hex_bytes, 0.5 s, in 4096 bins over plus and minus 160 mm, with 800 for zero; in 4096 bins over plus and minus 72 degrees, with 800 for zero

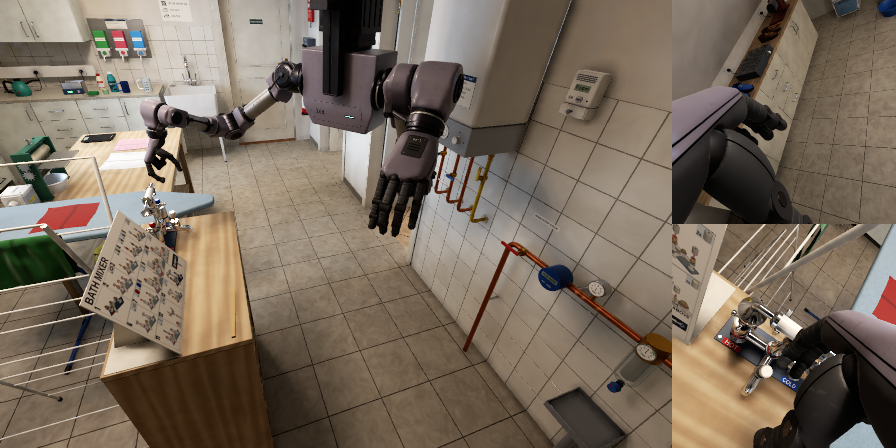R -607 531 1086, 44 89 10, -84 45 -31, 60, tips 15 9 124, 24 84 126, 5 84 125, -11 40 66, -27 38 60. L 110 301 491, 0 100 0, 51 0 86, 96, tips 15 12 123, 26 -105 124, 5 -106 125, -16 -106 122, -40 -102 103. Base. Camera 831, 1 57 82, 100 -3 0

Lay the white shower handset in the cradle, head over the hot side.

done
